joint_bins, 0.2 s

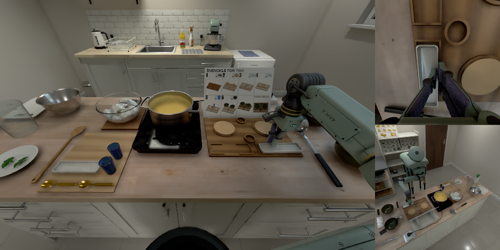R joints 87 103 -82 89 -77 99 -86, 632 -358 39, -1 -2 -100, 100 -1 -1, 2. Torso joints 619. Base. Head 0 40. Camera 240 1 458, 77 0 -64, 0 -100 0

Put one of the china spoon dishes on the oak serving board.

128 128 128 127 128 128 128 0 128 128 128 128 128 128
